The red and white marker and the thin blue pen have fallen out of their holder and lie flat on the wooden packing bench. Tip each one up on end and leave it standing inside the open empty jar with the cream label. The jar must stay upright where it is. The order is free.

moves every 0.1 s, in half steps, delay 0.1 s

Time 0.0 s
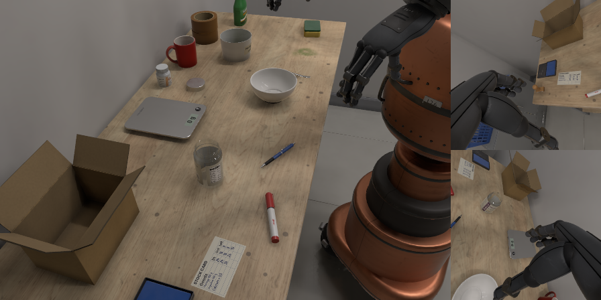C543 R534593485500600500410500456081t513490603i518589604m503590605r489590602e599488521 L548579370500600499589501545081t513510603i518411604m503411605r489410602e631494409

hold
R500502500 L500502500
R500512500e500512500 L500512500e500512500
R500526500e502528500 L500526500e502528500
R500538500e502540500 L502538500e502540500
R500548500e496546501 L502546500e500544500
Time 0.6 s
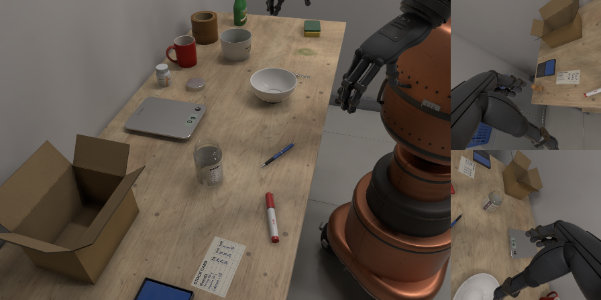C543 R534597485500600500410500456081t513490603i518589604m503590605r489590602e599491521 L548583370500600499589500545081t513510603i518411604m503411605r489410602e631497408

R500556502e488548503 L500554500e496546499
R500552502e490546502 L500550500e496544499
R500542500e498542502 L500544500e498542500
R502540500e500542502 L500540502e500542500
R502538500e502540500 L502538502e502542500
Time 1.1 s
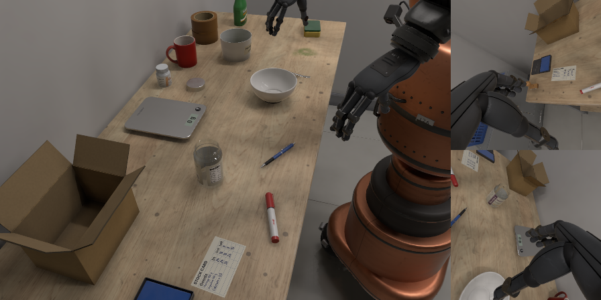C543 R534610485500600500410500456081t513490603i518589604m503590605r489590602e598503522 L548596370500600499589501545081t513510603i518411604m503411605r489410602e630509408

R500538500e502540500 L502538500e502540500
R500540500e500540500 L500540500e500542500
R500540500e500542500 L500540500e500542500
R500542500e500542500 L500542500e500542500
R500540500e500542500 L500540500e500542500
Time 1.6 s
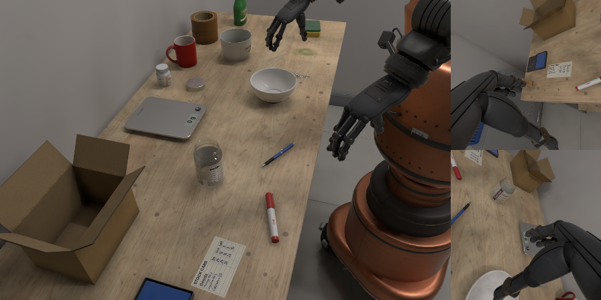C543 R534621485500600501410500456081t513490603i518589604m503590605r489590602e598514522 L548607370500600499589500545081t513510603i518411604m503411605r489410602e630520408

R500542500e500542500 L500540500e500542500
R500540500e502542500 L500540500e500542502
R500536502e506540499 L500536500e502542502
R500526500e512536499 L500528502e507538503
R502514500e508522498 L502514502e504522501
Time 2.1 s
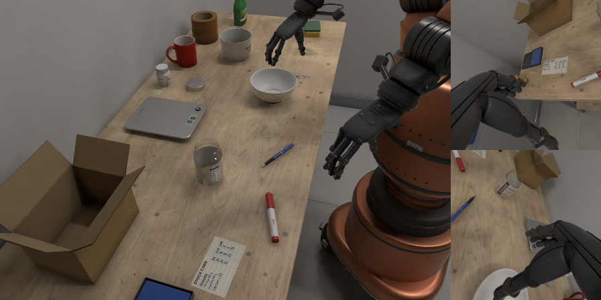C543 R534632485500600500410500456081t513490603i518589604m503590605r489590602e598525522 L548618370500600499589500545081t513510603i518411604m503411605r489410602e630531408

L502504500
hold
hold
R500502500
hold
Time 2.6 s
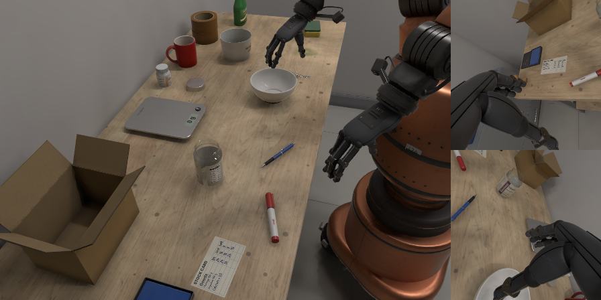C543 R534633485500600500410500456081t513490603i518589604m503590605r489590602e599528521 L548619370500600499589501545081t513510603i518411604m503411605r489410602e631534409

Lm500501500
Li498500500m500513500r500507501
Li497500500m500540488r500532497
Li496500500m501546471r501553476
Li497500500m502536460r502547460
Lm502516469r501524458
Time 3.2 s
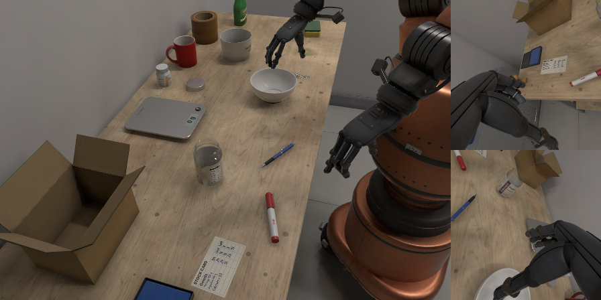C543 R534633485500600501410500456081t513490603i518589604m503590605r489590602e599528521 L548619370500600499589501545069t513510603i515411604m503448594r490443598e631534409

Li499500500r501505475
Lm500501495r501499491
Lr500499497
L486512501500504500500t500492501i499508501
L462536504500510500500t500488497i500511497r500500499
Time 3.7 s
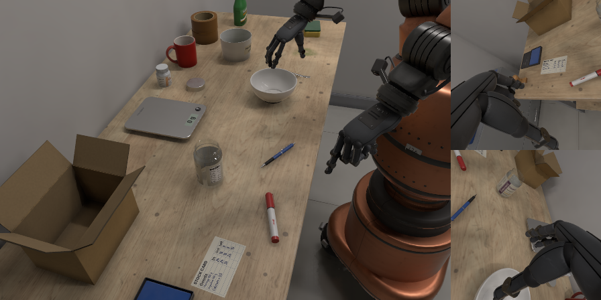C543 R534633485500600500410500456081t513490603i518589604m503590605r489590602e599528521 L548619370500600499589501545061t513511603i513411604m505463563r492466557e631534409

L442558505500516500500t500488494i500512493
L431572505500522500500t500488488i500512487
L430578506500524500500t500489489i500510490
L432580507502526502500t501488492i501510494
L436584506502526502500t500497499i501501500m500500499
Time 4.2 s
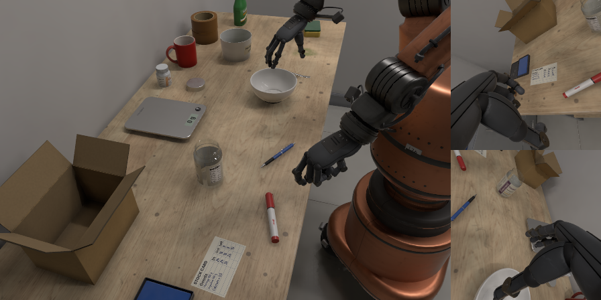C543 R534633485500600500410500456081t513490603i518589604m503590605r489590602e599528521 L533634371501600499595500530032t513492594i513431593m505463563r492466556e618547400

L441588503500526502500t501488497i502512496m500500497r500500498
L448590506500526502500t500495498i501505498m500500499r500500499
L456590504500524502500t501486495i502514494m500500498r500500498
L470584503500516502500t500503500i499496501m500500502r500500501
L482574502500508502500i499495502
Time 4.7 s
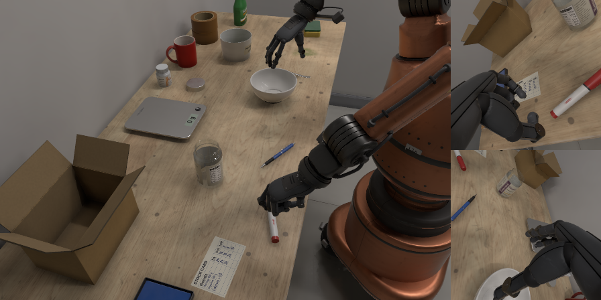C543 R534633485500600500410500456081t513490603i518589604m503590605r489590602e599528521 L518658372500600500600500507014t514479589i515443589m505463561r492466554e606572388

L492552502500504500500
L496524501
hold
hold
hold
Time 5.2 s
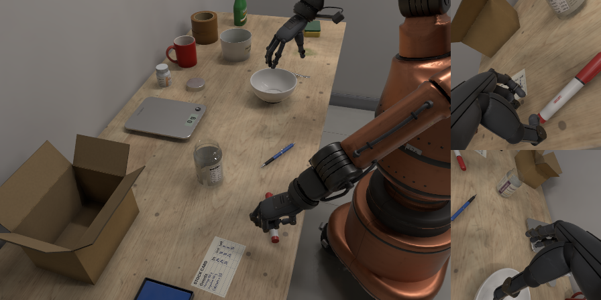C543 R534633485500600500410500456081t513490603i518589604m503590605r489590602e599528521 L515670372500600500600500503021t514484590i514438591m505463563r492466555e603583386

hold
L504516499
L506532499
L504538499
L502532500
L502526500
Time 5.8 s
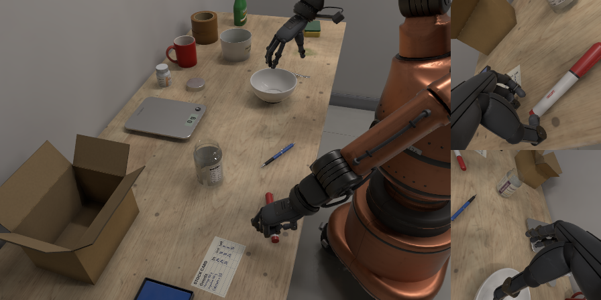C543 R534633485500600501410500456081t513490603i518589604m503590605r489590602e599528521 L516675372500600500600500503021t514484590i514438591m505463563r492466555e603587386

L500522500
L500518500
L500516500
L500514500
L500510502
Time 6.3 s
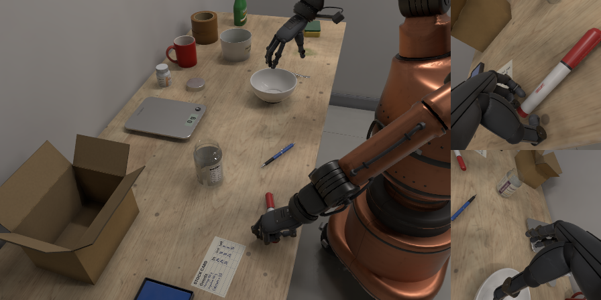C543 R534633485500600501410500456081t513490603i518589604m503590605r489590602e599528521 L516681372500600500600500503021t514484590i514438591m505463563r492466555e602591385

L502508502
L502506502500500500500
hold
hold
Lt500495501i500504501
Lt500495500
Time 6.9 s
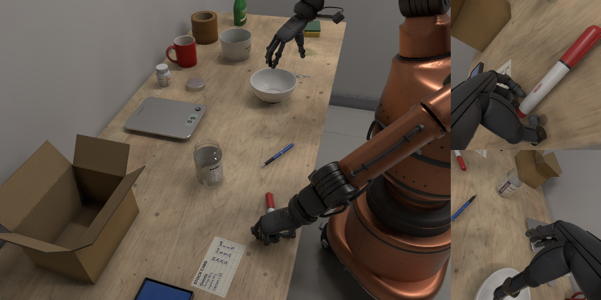C543 R535633485500600500410500456081t513490603i518589604m503590605r489590602e599528521 L516682372500600500600500503021t514484590i514438591m505463561r492466555e602592385

Li500505500m500500501
Li501505500
Lt501498500i501505500
Li501505500
Lt500498500i500505500
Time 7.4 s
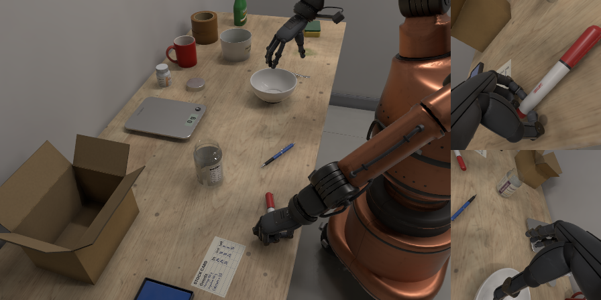C543 R535633485500600500410500456081t513490603i518589604m503590605r489590602e599528521 L516682372499600500600501503012t514478590i515445591m505463561r492466555e602592385

Lt500497500i500504500
Lt500496500i500504500
Lt500501500i501504500
Lt500501500i500500501
L502506500t500498499i500502499r500500499
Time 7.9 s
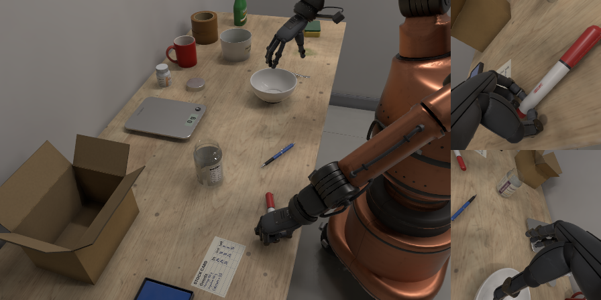C543 R535633485500600500410500456081t513490603i518589604m503590605r489590602e599528521 L516682372500600500600500503008t514477591i515450592m505463561r492466555e602592385

Lt500495498i500502498m500500498r500500497
L502498500
L502490502i501503499m500500497
L500482500r500500498
L500478500m500500497r500500498
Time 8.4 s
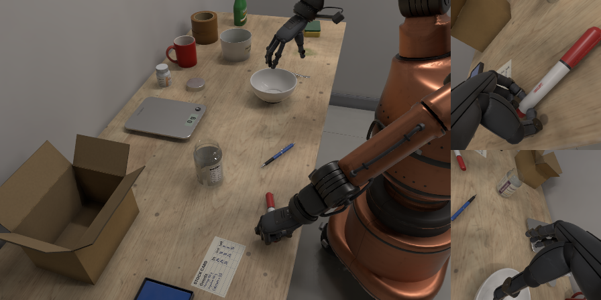C543 R534633485500600501410500456081t513490603i518589604m503590605r489590602e599528521 L516681372500600500600500503006t514475590i515450591m505463558r492466552e602591385

L502472502r500500498
L502468500
L500462500i500504498m500500498r500499498
L500462500
L500474500
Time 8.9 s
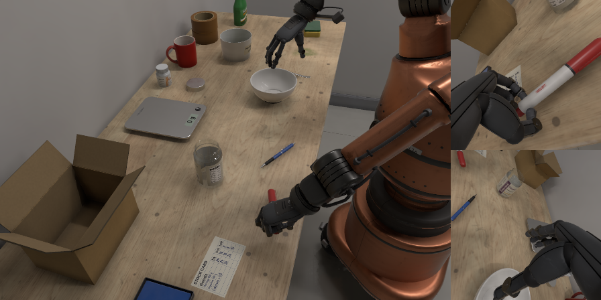C543 R534633485500600501410500456081t513490603i518589604m503590605r489590602e599528521 L516672372500600500600500503006t514474590i515450591m505463555r492465550e603585386

hold
hold
hold
L494468510493506504500
L488438519485510507500
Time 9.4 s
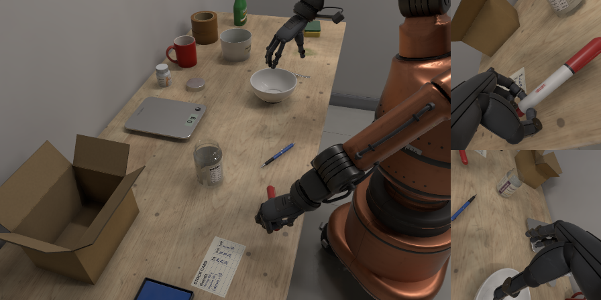C543 R534633485500600501410500456081t513490603i518589604m503590605r489590602e599528521 L516670372500600500600500503006t514474590i515450591m505463554r492465549e604583386

L485426524478514513500
L483434526472518514500
L481440527471518515500
L479444527471518515500
L479448527471518517500
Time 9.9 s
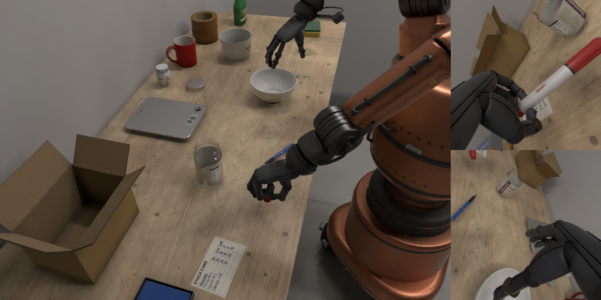C543 R534633485500600501410500456081t513490603i518589604m503590605r489590602e599528521 L511652378487597478599511487006t514474590i515450591m505463554r492465549e604569394

L480450529471520517500
L480454529471520517500
L480456529471518515500
L478460532471518515500
L476460532471518517500
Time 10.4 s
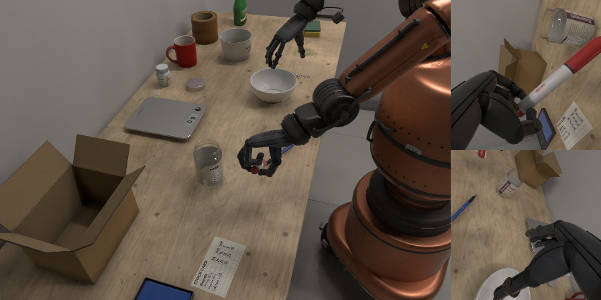C543 R534633485500600501410500456081t513490603i518589604m503590605r489590602e599528521 L504639385468584457592517465006t514474590i515450591m505463554r492465549e604561405

L478464530471518517500
L476464530471518517500t501498500r500499499
L474466532471518515500
L473468535471520515500
L471470535471520517500
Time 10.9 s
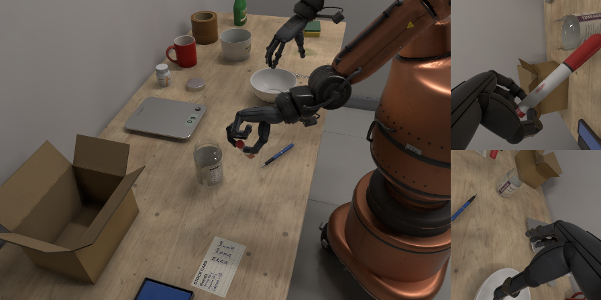C543 R534633485500600501410500456081t513490603i518589604m503590605r489590602e599528521 L496629393448564443582517445006t515475591i515450591m505463554r492464548e602558416

L471472535471518517500
L469474538471518517500
L466474538471518517500
L464478541471518517500
L463482543471520517500
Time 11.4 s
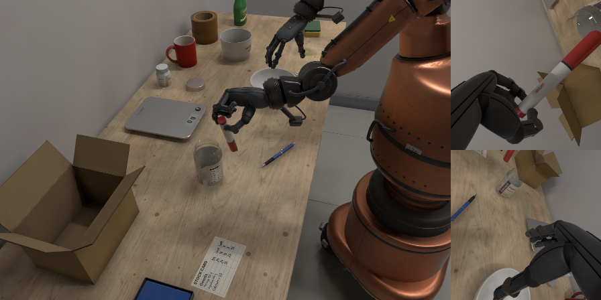C543 R534633485500600500410500456081t513490603i518589604m503590605r489590602e599528521 L487621402430539440569511428006t515475591i515450591m505463554r492464548e598561425

L459486546471520517500
L457488547472518514500
L456494549476514514500
L459498546482510510500
L474502530489506507500
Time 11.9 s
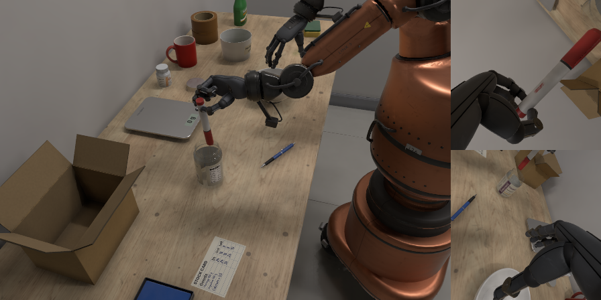C543 R534633485500600501410500456081t513490603i518589604m503590605r489590602e599528521 L476618413419517444556500417006t515475591i515450591m505463554r492464548e593571432

hold
hold
hold
hold
hold
L500524502497502497500
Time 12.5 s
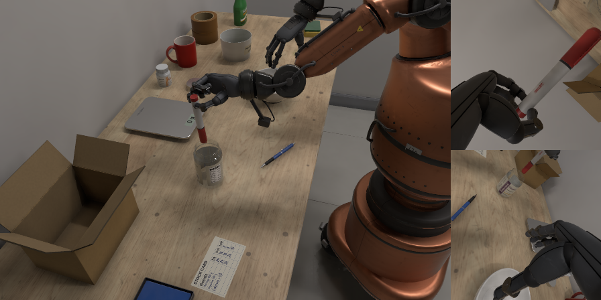C543 R534633485500600500410500456081t513490603i518589604m503590605r489590602e599528521 L473618417417512446554498416006t515475591i515450591m505463554r492464548e591575434

L500550502493502495500
L500568502
L500570502498500498500
L502570500
L504564499
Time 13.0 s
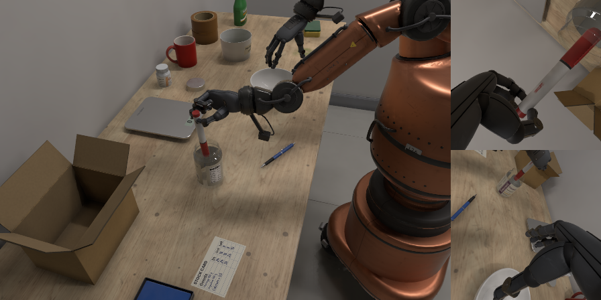C543 R534633485500600500410500456081t513490603i518589604m503590605r489590602e599528521 L472629418416512446553494416006t515475591i515450591m505463554r492464548e589583434

L504556499
L502544500
L500524500
L500508500
hold
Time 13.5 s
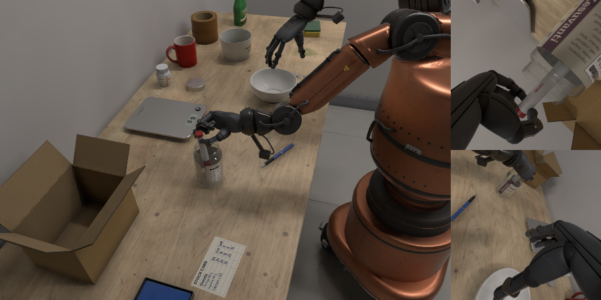C543 R534633485500600500410500456081t513490603i518589604m503590605r489590602e599528521 L473644418416512446553493416006t515475591i515450591m505463554r492464548e587593434

Lt500496498
L500500500
L498512500
L494526501
L494526499
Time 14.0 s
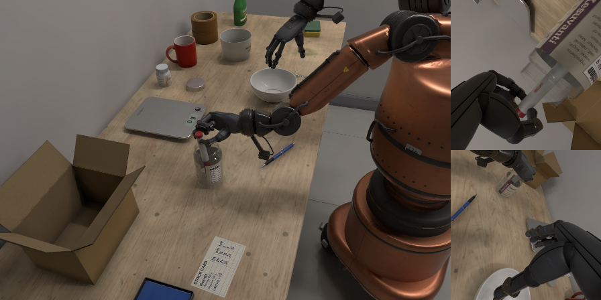C543 R534633485500600500410500456081t513490603i518589604m503590605r489590602e599528521 L473645418416512446553493416006t515475590i515450591m505463554r492464548e587594434

L496518499
L500508500
hold
hold
L500498500
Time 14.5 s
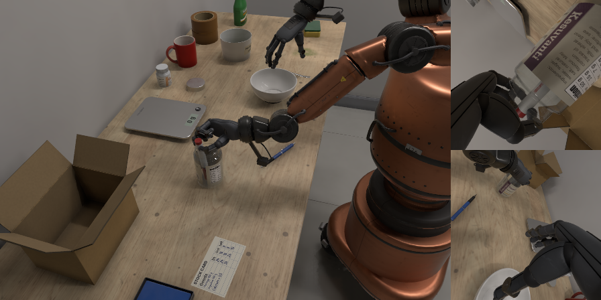C543 R534633485500600500410500456081t513490603i518589604m503590605r489590602e599528521 L472649418417512446553493416006t515475590i515450591m505463554r492464548e587599433

Lt500498499
Lt500499500i500501500
Lt500501500i500499500
Lt500504500i500497500
Lt499505500i499495499
Lt499509501i499489500m500500504r500501503
Lt499505500i499492500m500500505r500502505
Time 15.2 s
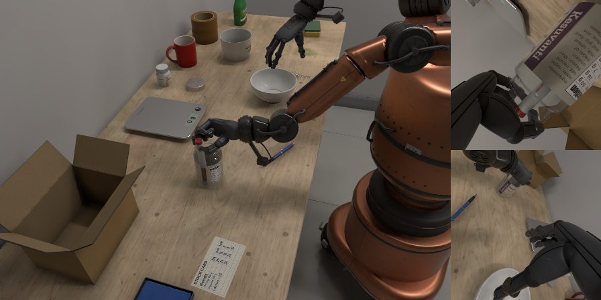C543 R534633485500600500410500456081t513490603i518589604m503590605r489590602e599528521 L472649418416512446553493416011t515478591i515447591m505463554r492464548e587599433

Lm500500505r500502506
Lt500499499m500500504
Lm500500503r500500503
hold
hold
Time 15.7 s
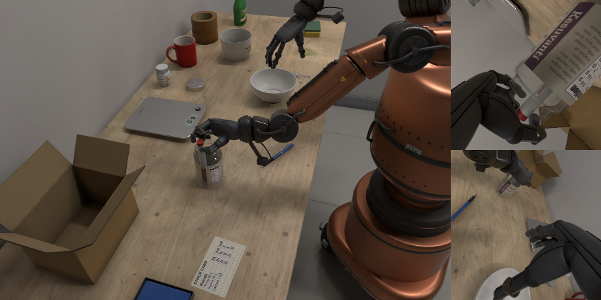C543 R534633485500600500410500456081t513490603i518589604m503590605r489590602e599528521 L472649418416512446553493416019t514483590i514439591m505463561r492466555e587599433

Lm500500501
L502488502
L507470505
L514454509503500497500
L525448513508498490500
L536452516513498483500
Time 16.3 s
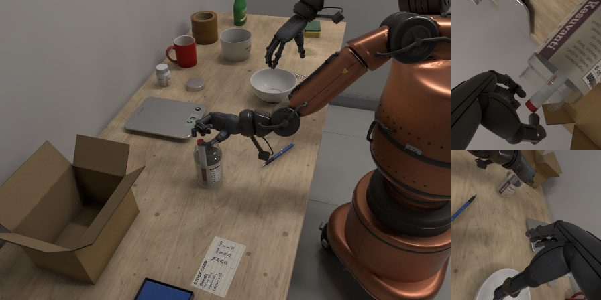C543 R534633485500600500410500456081t513490603i518589604m503590605r489590602e599528521 L473644419417513446553494416019t514482590i514439591m505463562r492466555e587592434

L543464519519496475500
L545478517522496470500t500499500i500501500
L545488517522496470500t500496499i500504499m500500498r500500498
L544496513522496470500t500499500i500501500m500500499r500501500
L543502511522496470500t500497500i500503500m500500499r500500499
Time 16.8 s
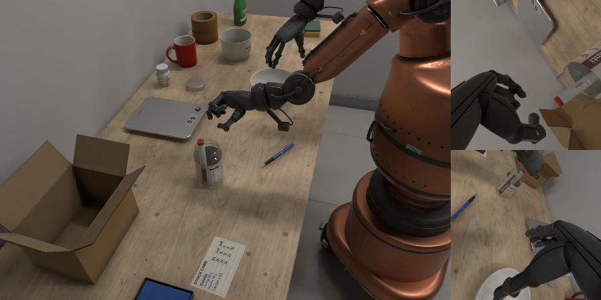C543 R534633485500600500410500456081t513490603i518589604m503590605r489590602e599528521 L484637423424539448555497417017t514481590i514440591m505463562r492466555e593570433

L541506509522494470500t500500501i500500501m500500501r500500501
L539508508522494470500t500497500i500503500m500500499r500499499
L537510508522496470500t500501500i500499500m500500501r500500501
L536514506522496470500t500501500i500499500
L534516505522496472500
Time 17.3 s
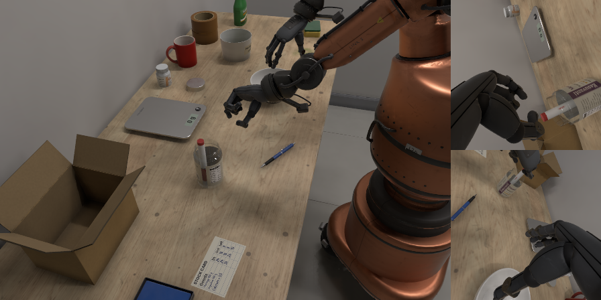C543 R534633485500600500410500456081t513490603i518589604m503590605r489590602e599528521 L495640426441568456558499419013t514479590i514443591m505463561r492466555e598562420

L531518503522496472500
L530522504522496470500
L528526504524496470500
L528530504524496472500
L525532503522496472500
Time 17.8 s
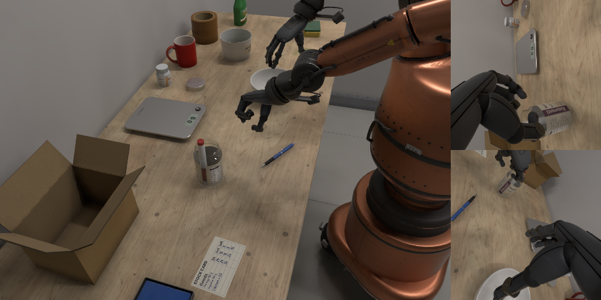C543 R535633485500600500410500456081t513490603i518589604m503590605r489590602e599528521 L503645428460586469561500421015t514480590i514441591m505463562r492466556e600569402

L523534503522496470500
L523538501522496470500
L521544501522496472500
L518548500522496472500
L518552500519496477500
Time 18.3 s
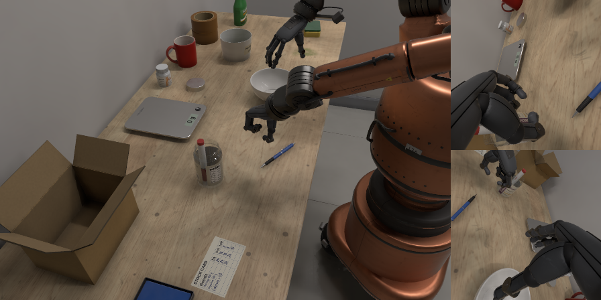C543 R534633485500600500410500456081t513490603i518589604m503590605r489590602e599528521 L511657429488599490565500424015t514480590i514441591m505463562r492466556e599581394

L517556502511498485500
L515546503
L509522502502500498500
L502504500
hold
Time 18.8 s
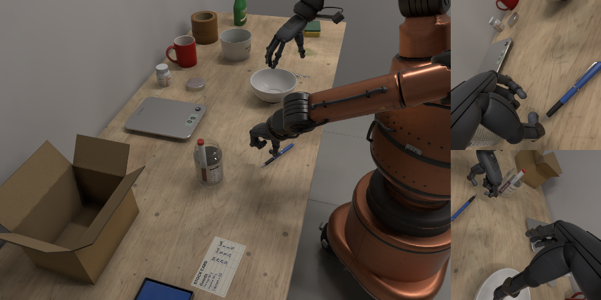C543 R534633485500600500410500456081t513490603i518589604m503590605r489590602e599528521 L515668430500600500566500425015t514480590i514441591m505463562r492466556e597591393

hold
L502520500
L502538498
L502542498
L502534498
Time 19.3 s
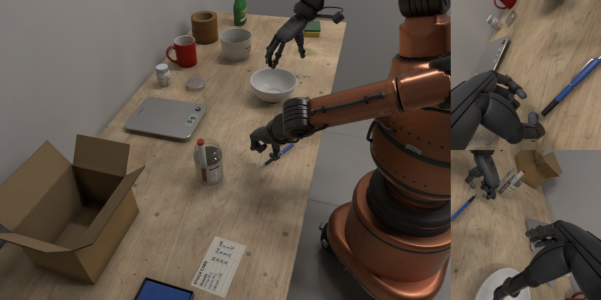C543 R535633485500600500410500456081t513490603i518589604m503590605r489590602e599528521 L516673430501600500566500425015t514480590i514441591m505463562r492466556e597594393

L502528500
L500524500
L500520500
L500518500
L500514500
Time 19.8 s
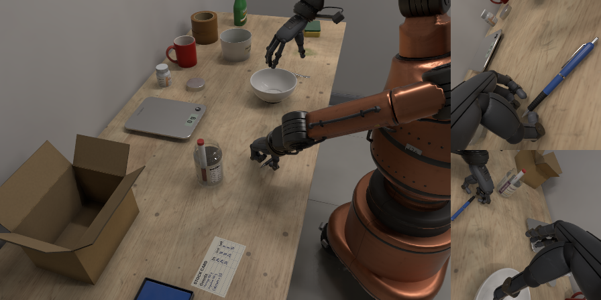C543 R534633485500600500410500456081t513490603i518589604m503590605r489590602e599528521 L516680430500600500566500425015t514480590i514441591m505463562r492466556e596600393

L500510500
hold
L502506500
hold
Li499499501
Lt501495500i500504501
hold
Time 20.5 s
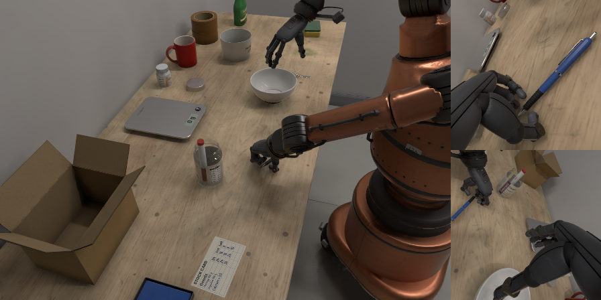C543 R535633485500600500410500456081t513490603i518589604m503590605r489590602e599528521 L516682430500600500566500425015t514480590i514442591m505463562r492466556e596601394

L502506500500498500500
L502506500i500504501
Li500504501
Lt500498501
Li501504501
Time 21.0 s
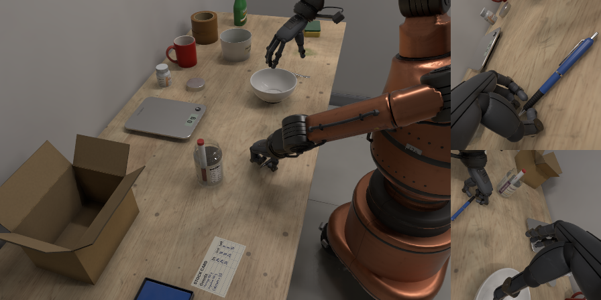C543 R535633485500600500410500456081t513490603i518589604m503590605r489590602e599528521 L515682430500600500567500426008t515475590i515447591m505463562r492466556e596601394

Lt500497501i501504501
Lt500497500i501504500
Lt500497500i500504500
Li500504500
Lt500502500i500500501
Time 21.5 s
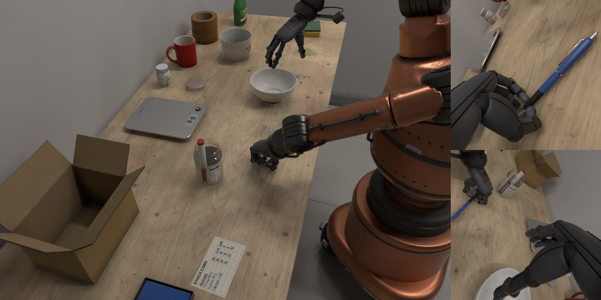C543 R535633485500600500410500456081t513490603i518589604m503590605r489590602e599528521 L515682430500600500567500426002t515472590i516452591m505463562r492466556e596601394

Lt500499499i500501499m500500499r500500499
Lt500497499i500502499m500500497r500500497
L502504500t500497499
L502498500t500497499m500500497
L502490500i500503499m500500497r500500498
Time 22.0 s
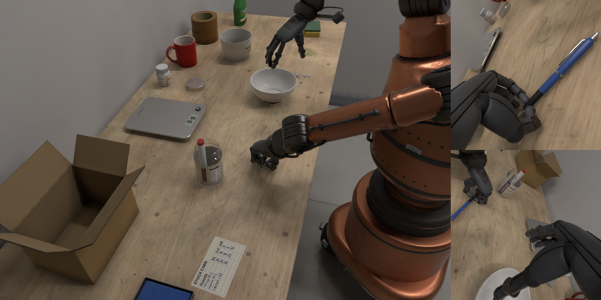C543 R535633485500600500410500456081t513490603i518589604m503590605r489590602e599528521 L515682430500600500567500426001t515472590i516453590m505463560r492466553e596601394

L502482500t500497499r500500498
L500478500m500500497r500500498
L500474502r500500498
L500468502t501496499i501503499m500500498r500499498
L500462500m500499498
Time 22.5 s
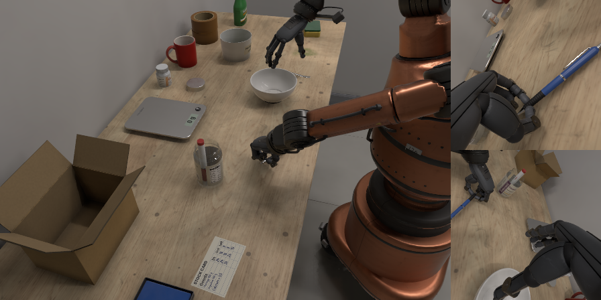C543 R534633485500600500410500456081t513490603i518589604m503590605r489590602e599528521 L516678430500600500567500426000t514471590i516453591m505463556r492466550e597598393

L500462500
L500474500
Li500504499r500499499
hold
hold
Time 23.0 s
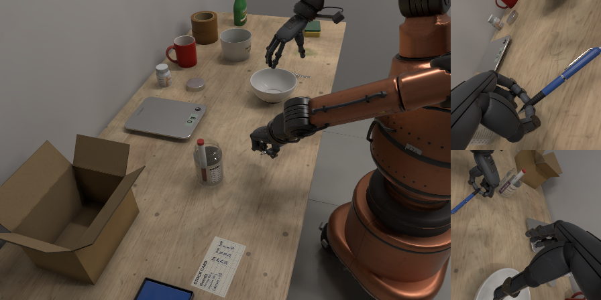C543 R534633485500600500410500456081t513490603i518589604m503590605r489590602e599528521 L516671430500600500567500426000t515471590i516453591m505462554r492465549e597593392

L498470498496504509500
L493444497494506518500
L493434497492508526500
L493442497489510531500
L491446498487512534500
